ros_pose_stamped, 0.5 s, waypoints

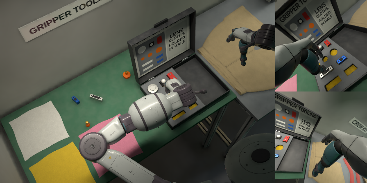R 705 -200 328, 0 0 -100, 100 0 0, 119, tips 21 -14 152, 30 130 154, 6 130 155. L 668 107 108, 0 1 -100, -99 -13 -1, 37, tips 21 -29 153, 30 -87 155, 6 -87 155. Base. Camera -17 433 1490, 48 -10 -87, -27 -96 -4
right_pose: {position: {x: 0.7052, y: -0.2000, z: 0.3278}, orientation: {x: -0.707, y: -0.707, z: 0.000, w: 0.000}}
right_gripper: {position: 0.1190}
right_thumb: {thumb_x: 0.0213, thumb_y: -0.0135, thumb_z: 0.1519}
right_index: {index_x: 0.0300, index_y: 0.1296, index_z: 0.1536}
right_middle: {middle_x: 0.0057, middle_y: 0.1302, middle_z: 0.1545}
left_pose: {position: {x: 0.6677, y: 0.1069, z: 0.1077}, orientation: {x: -0.752, y: 0.660, z: 0.001, w: 0.004}}
left_gripper: {position: 0.0374}
left_thumb: {thumb_x: 0.0212, thumb_y: -0.0291, thumb_z: 0.1534}
left_index: {index_x: 0.0303, index_y: -0.0869, index_z: 0.1547}
left_middle: {middle_x: 0.0058, middle_y: -0.0870, middle_z: 0.1550}
base: {forward: 0.0000, left: 0.0000, turn_left: 0.000}

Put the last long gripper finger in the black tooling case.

right_pose: {position: {x: 0.7052, y: -0.2011, z: 0.3280}, orientation: {x: -0.707, y: -0.707, z: 0.000, w: 0.000}}
left_pose: {position: {x: 0.7147, y: 0.2933, z: 0.1126}, orientation: {x: -0.626, y: 0.780, z: 0.000, w: 0.000}}
left_thumb: {thumb_x: 0.0213, thumb_y: -0.0288, thumb_z: 0.1534}
left_index: {index_x: 0.0303, index_y: -0.0870, index_z: 0.1547}
left_middle: {middle_x: 0.0059, middle_y: -0.0871, middle_z: 0.1550}
base: {forward: 0.0000, left: -0.0001, turn_left: 0.000}
